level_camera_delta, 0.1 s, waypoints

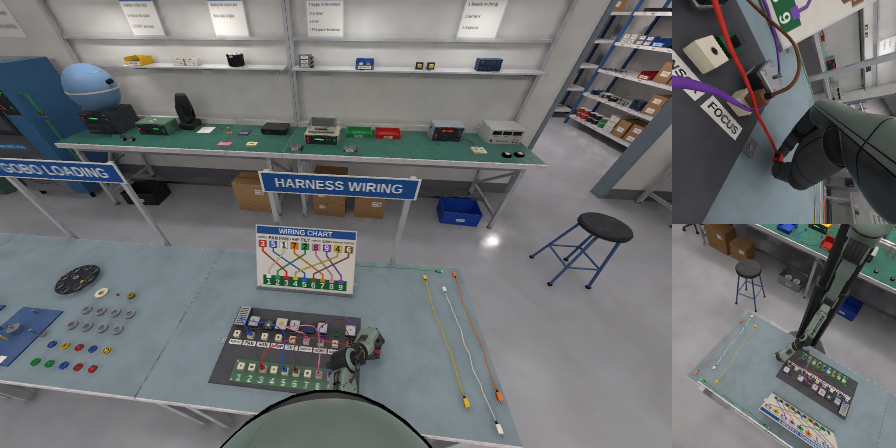R 158 982 352, 54 84 -9, 20 -2 98, 2, tips 19 42 149, 21 71 150, 8 54 76, -13 51 67. Base. Head -6 42. Camera 1810, 0 67 74, 100 0 0

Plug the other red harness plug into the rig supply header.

R480440520514511507498t502515496i502487496m500500500r500499501 B500500499 E495500
